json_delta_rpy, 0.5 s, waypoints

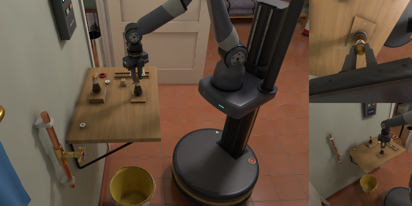R 462 -203 111, -2 1 -100, -100 -8 2, 22. Base. Camera 950 648 783, -43 -63 -65, -82 57 -1

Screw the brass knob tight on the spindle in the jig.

{"arm": {"position": {"x": -0.1, "y": 0.7, "z": -0.5}, "rotation": {"roll": -1.0, "pitch": 0.3, "yaw": -62.4}, "grip": 0.11}, "base": {"forward": 0.1, "left": 0.1, "turn_left": 0.0}}
